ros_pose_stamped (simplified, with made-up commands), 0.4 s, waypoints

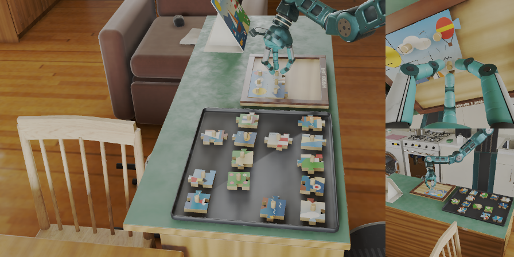R 397 -420 49, 0 0 -100, -86 -51 0, 22, tips 0 -19 152, 17 10 152, -17 10 152. Base. Camera 618 1096 879, 5 -82 -57, -100 0 -7
pose: {position: {x: 0.3967, y: -0.4199, z: 0.0491}, orientation: {x: -0.869, y: 0.495, z: -0.002, w: 0.002}}
gripper: {position: 0.0219}
thumb: {thumb_x: 0.0000, thumb_y: -0.0192, thumb_z: 0.1518}
index: {index_x: 0.0168, index_y: 0.0097, index_z: 0.1523}
middle: {middle_x: -0.0167, middle_y: 0.0096, middle_z: 0.1522}
base: {forward: 0.0000, left: 0.0000, turn_left: 0.000}

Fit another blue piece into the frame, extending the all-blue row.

pose: {position: {x: 0.4457, y: -0.3854, z: 0.0732}, orientation: {x: -0.891, y: 0.454, z: -0.007, w: -0.005}}
gripper: {position: 0.0223}
thumb: {thumb_x: 0.0000, thumb_y: -0.0202, thumb_z: 0.1528}
index: {index_x: 0.0174, index_y: 0.0099, index_z: 0.1523}
middle: {middle_x: -0.0173, middle_y: 0.0098, middle_z: 0.1522}
base: {forward: 0.0003, left: 0.0000, turn_left: 0.000}
